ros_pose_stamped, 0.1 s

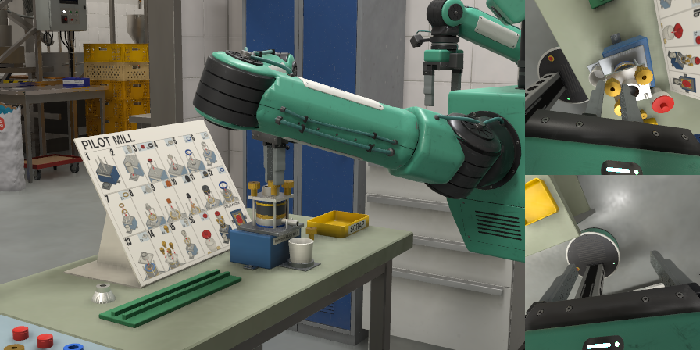R 417 -284 304, 0 0 -100, 0 -100 0, 110. L 452 282 178, -1 0 -100, 94 -33 -1, 24. Camera -549 1366 440, 68 -71 -17, -72 -69 0
right_pose: {position: {x: 0.4172, y: -0.2840, z: 0.3038}, orientation: {x: 1.000, y: 0.000, z: -0.001, w: 0.000}}
right_gripper: {position: 0.1100}
left_pose: {position: {x: 0.4522, y: 0.2819, z: 0.1783}, orientation: {x: -0.816, y: -0.578, z: 0.004, w: 0.001}}
left_gripper: {position: 0.0236}

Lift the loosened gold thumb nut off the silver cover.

right_pose: {position: {x: 0.4173, y: -0.2838, z: 0.3038}, orientation: {x: 1.000, y: 0.000, z: 0.000, w: 0.000}}
left_pose: {position: {x: 0.4524, y: 0.2823, z: 0.1864}, orientation: {x: -0.817, y: -0.576, z: 0.003, w: 0.001}}
left_gripper: {position: 0.0000}
